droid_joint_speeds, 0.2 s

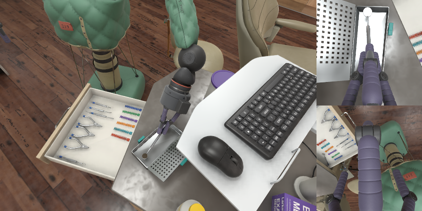R joints -24 32 16 84 -22 58 37, 532 12 972, 0 0 -100, 0 -100 0, 102. L joints 46 21 68 29 -146 -37 106, 578 536 770, 58 -17 -80, -4 -98 18, 9. Torso joints 181. Camera 841 576 1290, -56 -12 -82, -25 97 3

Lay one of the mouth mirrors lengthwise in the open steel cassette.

[0.00, 0.00, 0.00, 0.00, 0.00, 0.00, 0.00, 0.00, 0.04, 0.12, -0.12, -0.05, -0.04, -0.11, -0.07, 1.00, 0.000]
